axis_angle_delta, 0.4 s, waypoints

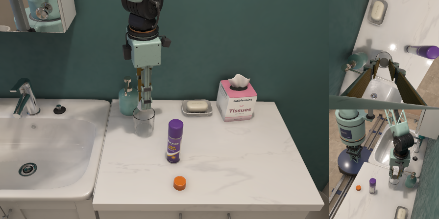R 560 629 155, 0 0 -100, 25 -97 0, 36. Camera 596 -148 765, 3 76 -64, 100 -2 3

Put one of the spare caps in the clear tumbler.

position: -0.1 0.0 -1.7; rotation: -0.99 0.07 -0.10 0.2; gripper: 2.6
